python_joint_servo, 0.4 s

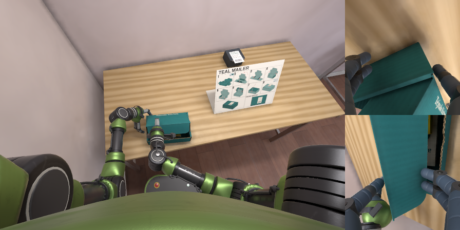R joints -65 -10 100 -74 -61 -98, 400 75 945, 58 4 -82, -81 -7 -58, 60, tips 0 -39 145, 12 38 146, -12 38 146. L joints 6 -4 86 43 -55 136, 482 163 840, -4 -29 -96, 89 -44 10, 100, tips 0 59 146, 12 -58 147, -12 -58 147. Torso joints 762. Base. Head 0 64. Camera 93 1 1747, 44 0 -90, 0 -100 0
right.servo_j([-1.130, -0.180, 1.737, -1.287, -1.069, -1.703])
right.gripper.move(0.060)
right.move_thumb(0.000, -0.039, 0.145)
right.move_index(0.012, 0.038, 0.146)
right.move_middle(-0.012, 0.038, 0.146)
left.servo_j([0.110, -0.064, 1.506, 0.755, -0.968, 2.368])
left.gripper.move(0.100)
left.move_thumb(0.000, 0.059, 0.146)
left.move_index(0.012, -0.058, 0.147)
left.move_middle(-0.012, -0.058, 0.147)
torso.move(0.762)
base.move(0.000, 0.000, 0.000)
head.move(-0.001, 1.117)

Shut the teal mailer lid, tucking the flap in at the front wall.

right.servo_j([-1.108, -0.167, 1.732, -1.240, -1.056, -1.740])
right.move_thumb(0.000, -0.039, 0.146)
left.move_thumb(0.000, 0.059, 0.145)
left.move_middle(-0.012, -0.057, 0.147)
